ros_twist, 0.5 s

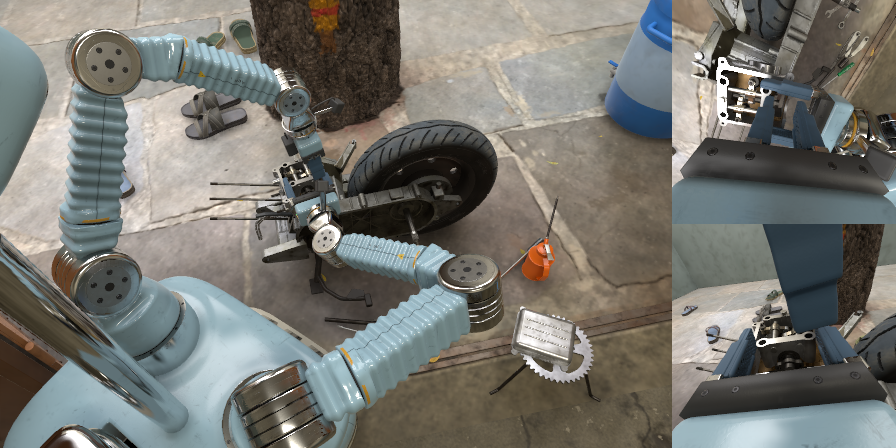R 531 142 373, 58 81 -11, 81 -58 4, 77. L 537 108 426, 11 -8 -99, -56 -83 1, 28. Camera -25 -406 1238, 45 38 -81, 57 -82 -6

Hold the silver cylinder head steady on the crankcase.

right_twist: {linear: {x: 0.000, y: -0.002, z: -0.033}, angular: {x: 0.01, y: 0.00, z: -0.01}}
right_gripper: {position: 0.067}
left_twist: {linear: {x: 0.000, y: 0.000, z: 0.001}, angular: {x: 0.00, y: 0.00, z: 0.00}}
left_gripper: {position: 0.028}
